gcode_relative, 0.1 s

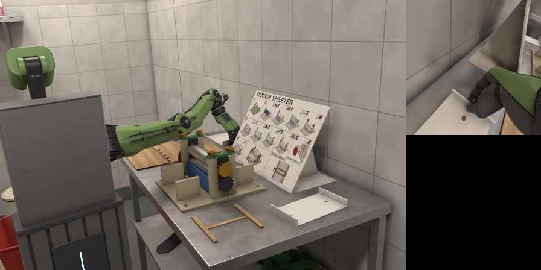R 239 -812 27, 19 -25 -95, -98 -6 -18, 0, tips 16 38 124, 21 53 125, 5 50 125, -13 47 121. Base. Camera -1054 146 533, 82 -50 -28, -54 -84 -6

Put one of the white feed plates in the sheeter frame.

G91 G1 X0.3 Y-0.2 Z11.0
